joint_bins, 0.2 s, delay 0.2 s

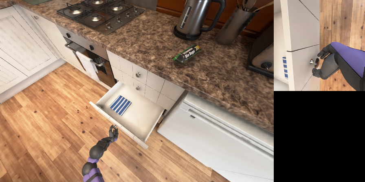R joints -75 -11 95 53 -48 152, 286 283 50, 74 59 -33, 0 -50 -87, 45, tips 15 17 122, 21 78 123, 4 78 123, -12 78 120, -27 80 107. Torso joints 23. Base. Head 36 58. Camera 256 40 880, 43 31 -85, 59 -81 0

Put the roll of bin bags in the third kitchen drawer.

113 120 143 148 122 114 169 128 119 128 128 137 128 128 138 129 128 137 128 128 137 126 128 128 128 128 128 128
